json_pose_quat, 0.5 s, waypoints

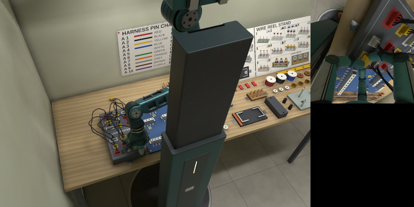R 45 182 833, 22 -2 -98, 98 -1 22, 18, tips 0 -3 130, 21 12 140, -21 12 141. Base. Camera -631 385 1924, 61 -26 -75, -37 -93 2
{"arm": {"position": [0.045, 0.182, 0.833], "rotation": [0.083, 0.709, 0.697, 0.073], "gripper": 0.018, "thumb": [0.000, -0.003, 0.130], "index": [0.021, 0.012, 0.140], "middle": [-0.021, 0.012, 0.141]}, "base": [0.000, 0.000, 0.000]}

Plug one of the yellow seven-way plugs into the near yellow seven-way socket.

{"arm": {"position": [0.039, 0.183, 0.833], "rotation": [0.015, 0.713, 0.701, 0.004], "gripper": 0.003, "index": [-0.003, -0.002, 0.123], "middle": [0.004, -0.002, 0.123]}}
